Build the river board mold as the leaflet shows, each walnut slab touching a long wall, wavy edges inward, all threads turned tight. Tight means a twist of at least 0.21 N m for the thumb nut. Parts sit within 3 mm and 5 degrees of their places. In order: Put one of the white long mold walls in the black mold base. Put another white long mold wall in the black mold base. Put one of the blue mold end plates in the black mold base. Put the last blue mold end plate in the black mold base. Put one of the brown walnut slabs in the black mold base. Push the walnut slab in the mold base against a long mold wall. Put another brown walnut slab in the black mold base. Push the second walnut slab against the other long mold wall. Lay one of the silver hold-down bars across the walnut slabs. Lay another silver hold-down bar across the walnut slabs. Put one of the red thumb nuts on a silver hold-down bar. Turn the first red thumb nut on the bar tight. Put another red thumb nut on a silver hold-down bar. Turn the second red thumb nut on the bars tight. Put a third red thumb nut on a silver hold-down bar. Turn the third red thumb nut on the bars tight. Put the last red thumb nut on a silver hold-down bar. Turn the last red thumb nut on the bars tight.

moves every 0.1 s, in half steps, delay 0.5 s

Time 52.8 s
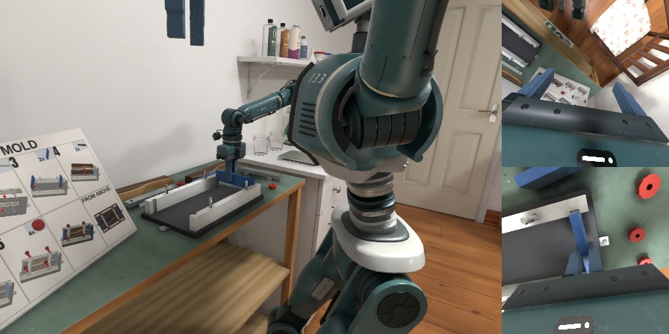C516 R490591523499600501557500582011e549515564 L478489371500600499494499400110e532454322

hold
R500500500500500500500
hold
hold
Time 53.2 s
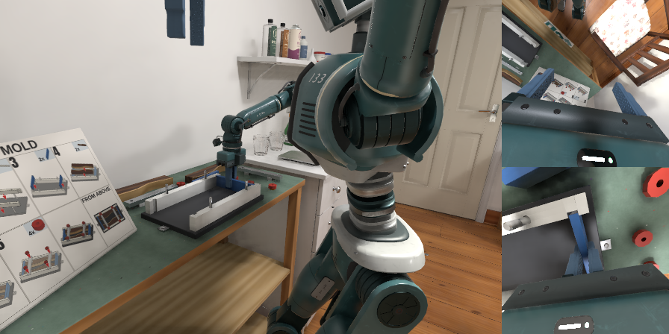C516 R490595523500600500557500582011e548516563 L478489371500600499494499400110e532454322

hold
R500500500500500500513
hold
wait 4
R499482502500498500500
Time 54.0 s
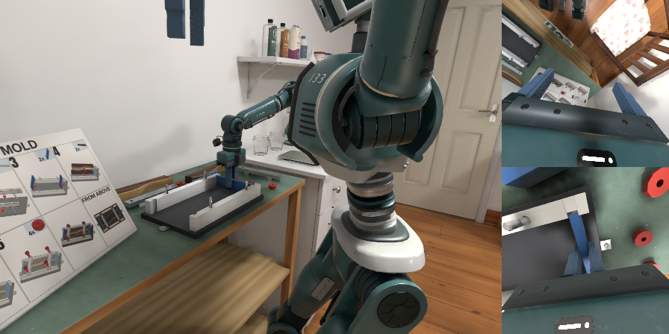C516 R490595523500600500557500582023e548516563 L478489371500600499494499400110e532454322

R495462503500492500500
R481436507500472500500
R469414511502448501500
R455404518502424501500
R447406521501408498500
R444420520501400498500
